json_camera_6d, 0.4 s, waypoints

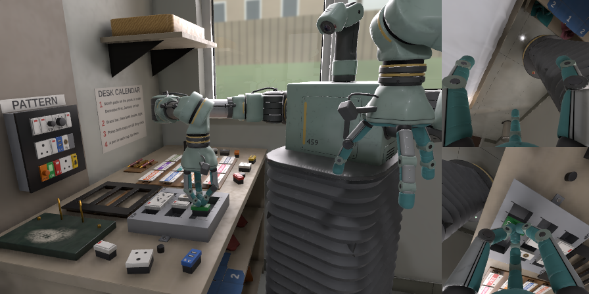R -53 141 758, 2 97 24, -96 -5 28, 0, tips 0 -7 147, 6 4 147, -7 4 147. L 273 50 465, 3 97 25, -71 -15 69, 142, tips 0 82 147, 71 -41 147, -71 -41 147. Base. Camera 398, -3 -97 -24
{"right": {"position": [-0.053, 0.141, 0.758], "rotation": [-0.286, 0.239, -0.928, -0.958, -0.047, 0.283], "gripper": 0.000, "thumb": [0.000, -0.007, 0.147], "index": [0.006, 0.004, 0.147], "middle": [-0.007, 0.004, 0.147]}, "left": {"position": [0.273, 0.050, 0.465], "rotation": [-0.702, 0.195, -0.685, -0.711, -0.152, 0.686], "gripper": 0.142, "thumb": [0.000, 0.082, 0.147], "index": [0.071, -0.041, 0.147], "middle": [-0.071, -0.041, 0.147]}, "base": [0.000, 0.000, 0.000]}

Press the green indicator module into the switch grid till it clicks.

{"right": {"position": [-0.053, 0.168, 0.764], "rotation": [-0.286, 0.240, -0.928, -0.958, -0.047, 0.283], "gripper": 0.052, "thumb": [0.000, 0.029, 0.117], "index": [-0.035, -0.020, 0.099], "middle": [0.035, -0.020, 0.099]}, "left": {"position": [0.273, 0.051, 0.465], "rotation": [-0.702, 0.194, -0.685, -0.711, -0.152, 0.686], "gripper": 0.142, "thumb": [0.000, 0.082, 0.147], "index": [0.071, -0.041, 0.147], "middle": [-0.071, -0.041, 0.147]}, "base": [0.001, 0.000, 0.000]}
